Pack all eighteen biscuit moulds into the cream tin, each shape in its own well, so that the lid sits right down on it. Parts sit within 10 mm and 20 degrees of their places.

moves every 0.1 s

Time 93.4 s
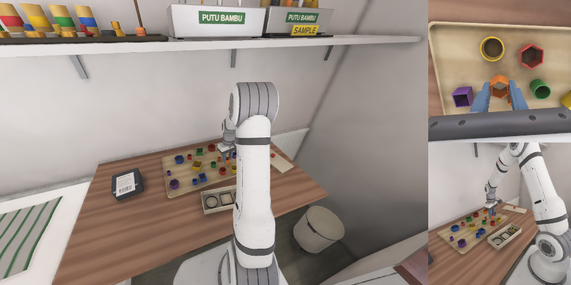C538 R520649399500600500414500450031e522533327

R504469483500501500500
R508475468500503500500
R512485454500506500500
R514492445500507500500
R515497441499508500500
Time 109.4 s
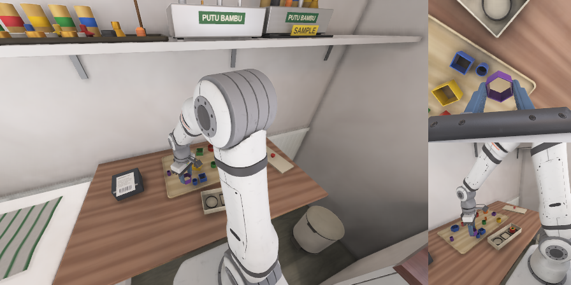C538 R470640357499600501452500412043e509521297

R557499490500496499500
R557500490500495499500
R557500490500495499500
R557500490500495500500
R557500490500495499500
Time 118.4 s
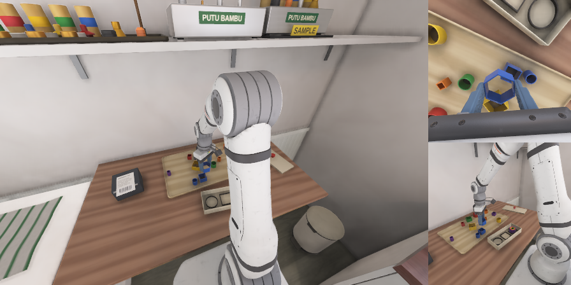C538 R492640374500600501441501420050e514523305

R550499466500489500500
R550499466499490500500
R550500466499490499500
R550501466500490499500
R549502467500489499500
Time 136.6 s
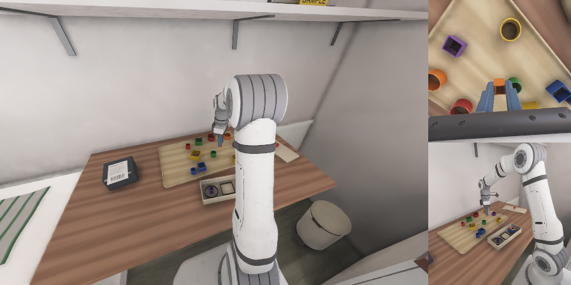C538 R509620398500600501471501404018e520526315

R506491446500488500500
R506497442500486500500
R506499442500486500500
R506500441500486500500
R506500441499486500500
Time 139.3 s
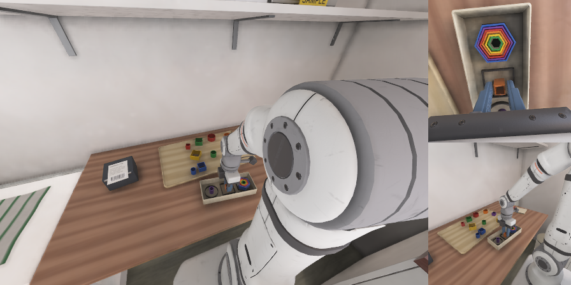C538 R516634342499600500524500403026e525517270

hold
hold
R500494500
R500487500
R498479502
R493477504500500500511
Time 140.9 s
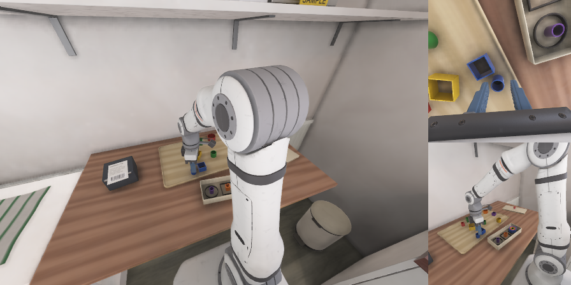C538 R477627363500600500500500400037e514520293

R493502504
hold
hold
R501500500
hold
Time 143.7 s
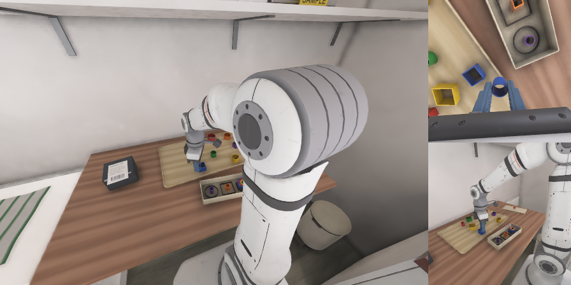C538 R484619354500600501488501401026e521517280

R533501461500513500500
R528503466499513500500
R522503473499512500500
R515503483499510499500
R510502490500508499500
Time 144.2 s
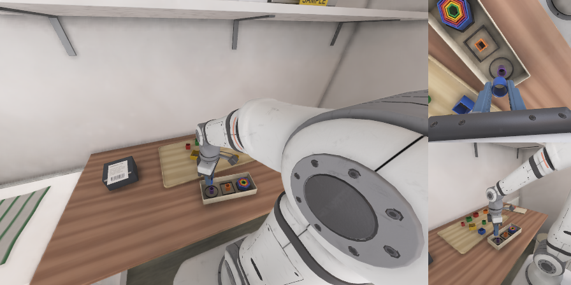C538 R497620339500600501467500405026e529518264

R504501495
hold
hold
hold
hold
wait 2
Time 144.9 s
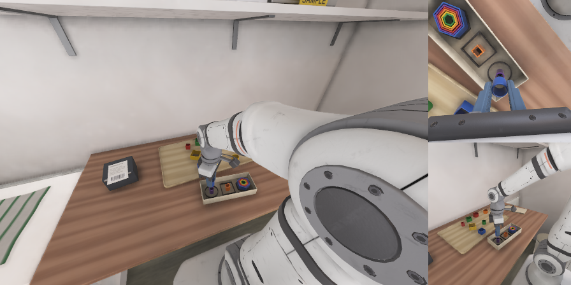C538 R498620338500600501464501407026e530518262

R501506500
R501513499
R501518499
R500518499
R500519500
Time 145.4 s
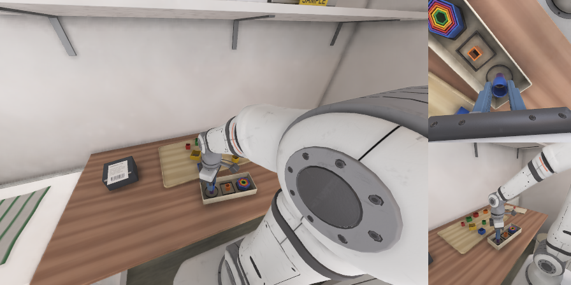C538 R499627338500600501464501407026e528517265

R499519500
R500518500
R500515500500500500509
R500509500
hold
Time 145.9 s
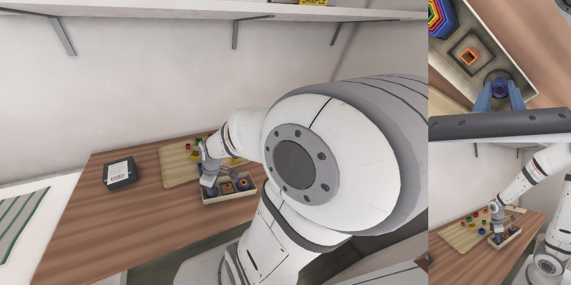C538 R498634338500600500464501407031e526517271

hold
hold
hold
R500494500
R500488500
R499480502
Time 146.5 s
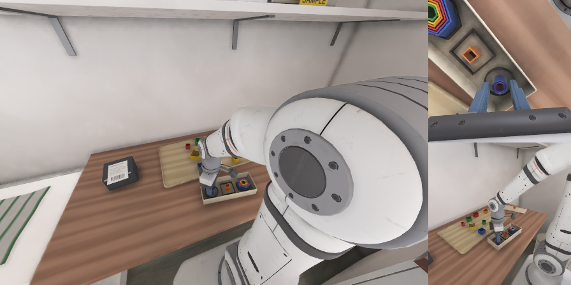C538 R498631338500600501464501407035e527517270

R497477507
R490479520500499500500
R484486534500497500500
R478493547500494500500
R475497553500493500500
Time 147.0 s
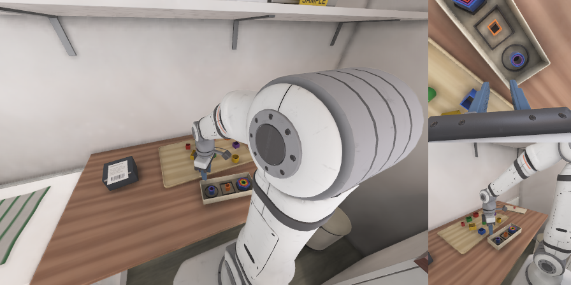C538 R491623352500600501469501405035e524517277

R473499555500492501500
R473501555500492501500
R473501555500492500500
R473501555501492500500
R473501555501492500500
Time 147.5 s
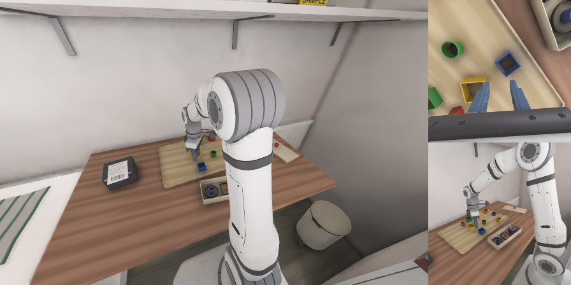C538 R478624380500600500482500402035e512522302

R474501555501492501500
R473503554500492501500
R474506553500492500500
R477508546501492500500
R482508538501492500500
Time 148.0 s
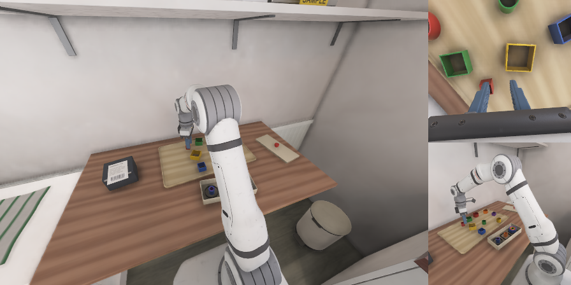C538 R465626405500600500496500400035e501534324

R488506525501493501500
R493504515501495501500
R497502507
hold
R500500500500500500500
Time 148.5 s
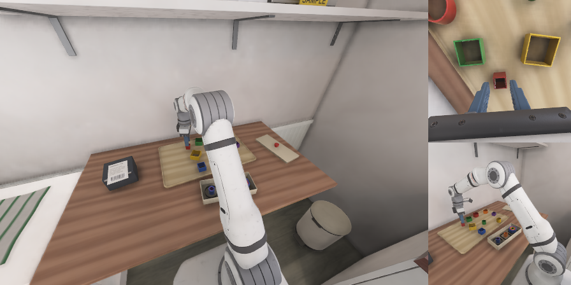C538 R462628411499600501502501400035e498540330

hold
hold
R501506500
R501512500500500500497
R501515499
R500513499
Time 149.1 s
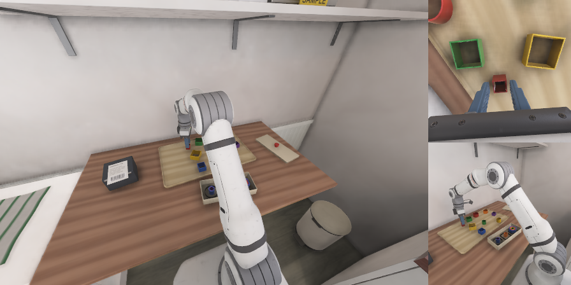C538 R462631410499600500502500400035e498540331

R500508500
hold
hold
R500500499500500500497
hold
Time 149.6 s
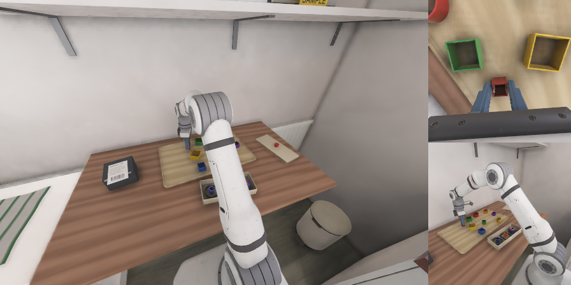C538 R462633411499600500502500400029e498541332

R500500500500500500497
hold
R500499500500500500497
hold
hold
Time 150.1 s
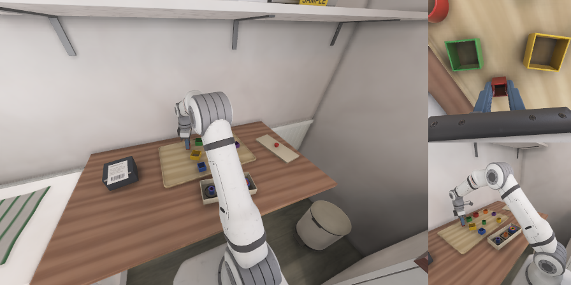C538 R462633411499600500502500400025e498541332

R500495500
R501488500
R501477499
R503470497
R509469487500499500500
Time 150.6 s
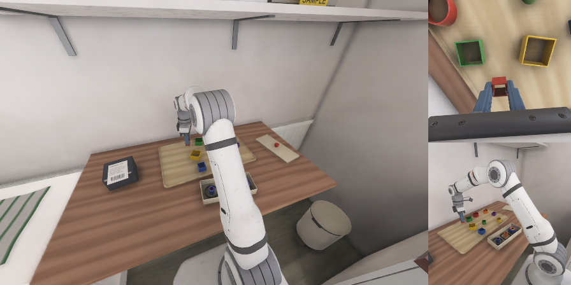C538 R463624410499600501502501400025e499539329

R519475476500498500500
R528483464500497500500
R533491457500497500500
R535497454500497500500
R536499453500496499500
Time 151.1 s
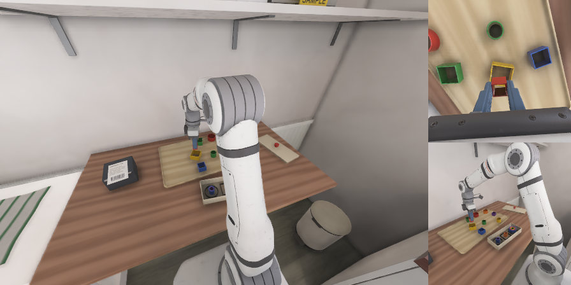C538 R478618391499600501507501400025e509527312

R535499453499496499500
R535499454499496500500
R536499454500496500500
R536499454500496500500
R535499454500496499500
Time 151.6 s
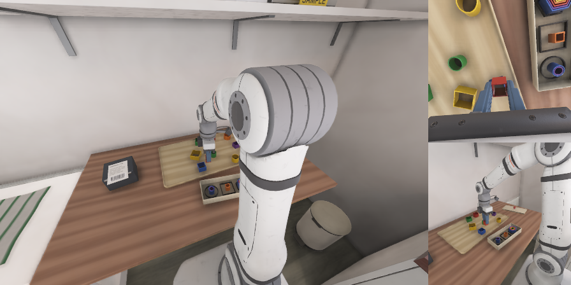C538 R496618368499600501514501401025e519519290

R535500454499497499500
R535501454499497500500
R534502456499496500500
R530503462500496500500
R524503469500496499500
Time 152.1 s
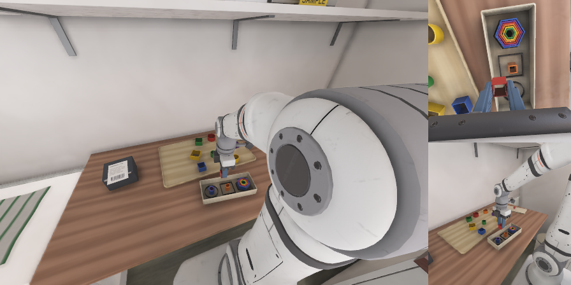C538 R512620347499600501521501402025e526517268

R516502479
R510501487499498499500
R505501495
hold
hold
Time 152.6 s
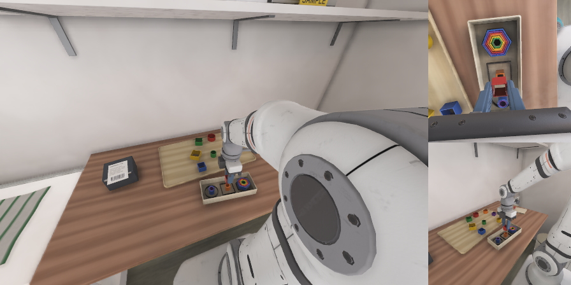C538 R516620342500600500523500403025e527518261

hold
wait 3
R500506499500499500500
R500512498
R500517498
R500518499
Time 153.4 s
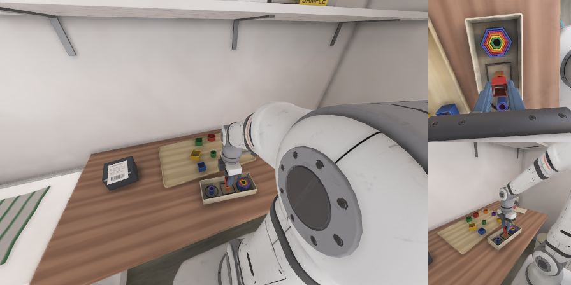C538 R516624342500600500524500403025e527518263

R500519500
R500519501
R500518501
R500515500500500500508
R500509499
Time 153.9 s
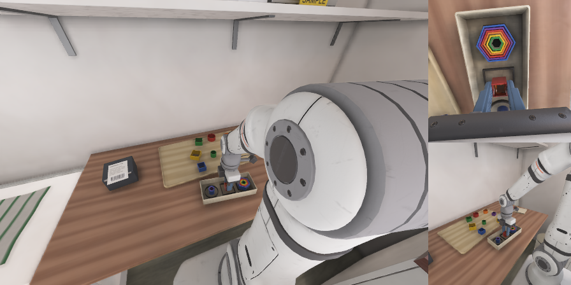C538 R516633342500600500524500403025e526517270

hold
hold
hold
hold
R500494500
R500488501
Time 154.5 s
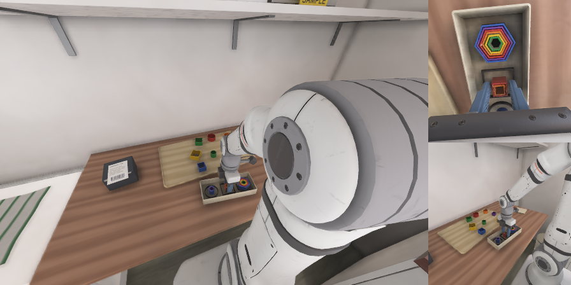C538 R516633342500600500524500403033e526517270

R499481503
R498478507500500500512
R494480520500503500500
R490486535500507500500
R486493549500512500500
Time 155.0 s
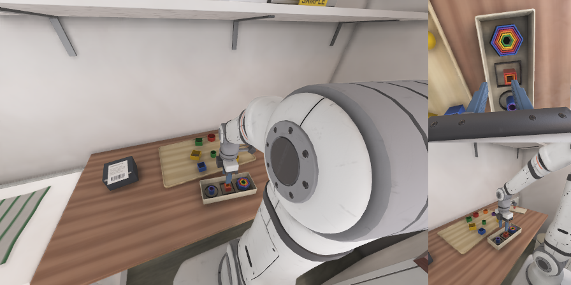C538 R514624349500600500520500402045e525517271

R484497555500516500500
R483500557500517500500
R483502557500517500500
R483504557500518500500
R484506555501518500500
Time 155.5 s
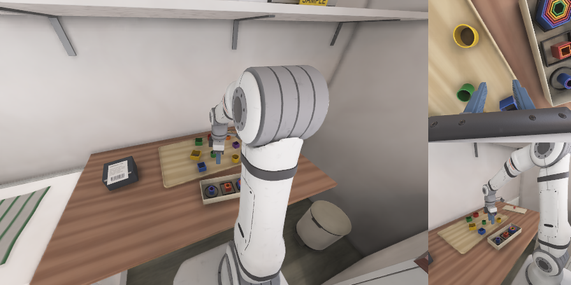C538 R505624377500600500491500400045e520520298

R486508548501518500500
R488508538501517501500
R492506526501514501500
R495504516501510500500
R498502507
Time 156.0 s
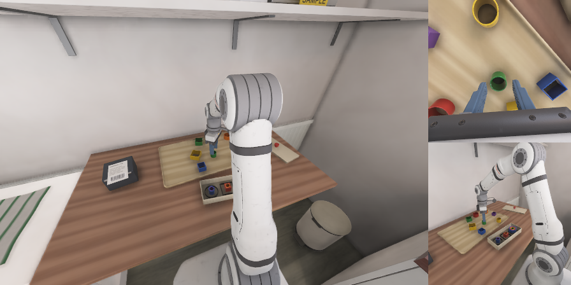C538 R500627394500600500466500406045e516526313

R499501502500502500500
hold
hold
hold
R501505499
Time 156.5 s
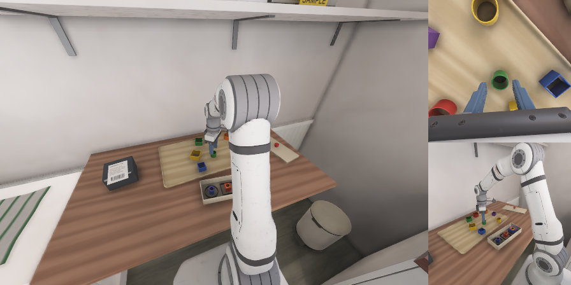C538 R499628395500600500464500407045e516526314

R501511499500500500497
R501516499500500500496
R500515499
R500510499
R500503500500500500497
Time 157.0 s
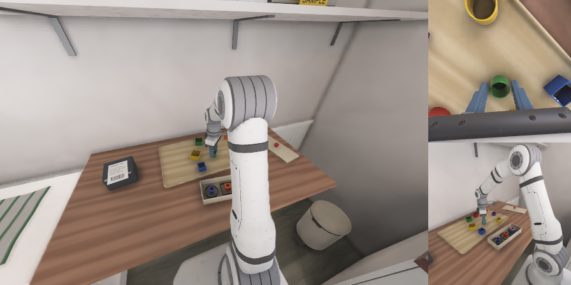C538 R500634395500600500464500407038e516528317

R500500500
R500499500500500500497
R500500500
R500500500500500500497
hold
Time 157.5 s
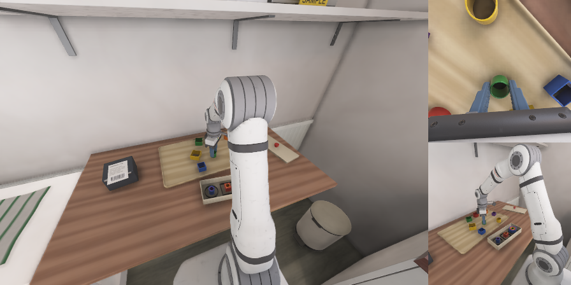C538 R500634395500600500464500407032e516528317

R500500500500500500497
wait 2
R500494500
R500487500
R500475499
R500468495
R500468480
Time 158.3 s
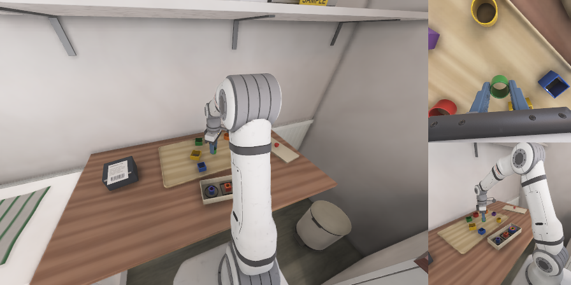C538 R500625394500600500464500407032e517526312

R499475464500501500500
R498485449500502500500
R498493442500502500500
R498498439500502500500
R498499438499503500500
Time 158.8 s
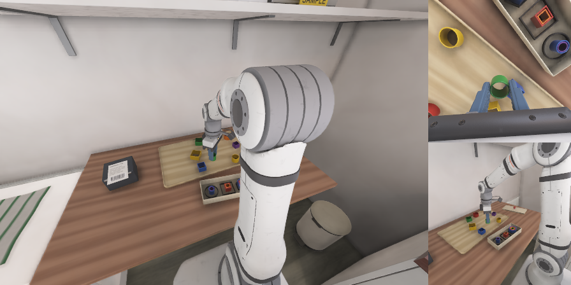C538 R499618370500600501462501408032e521519289

R498500438499503500500
R498502440499503500500
R498503447
R498503457499502500500
R499503471499502500500
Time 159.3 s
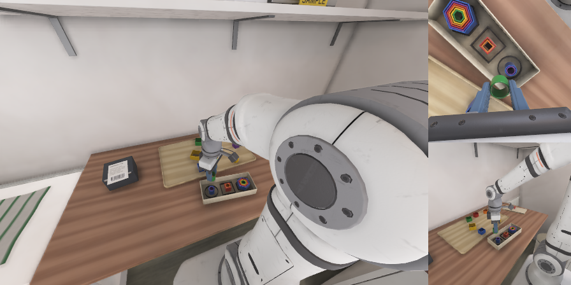C538 R498619343500600501458501409032e528517266

R500502482
R500501492500501500500
hold
hold
hold
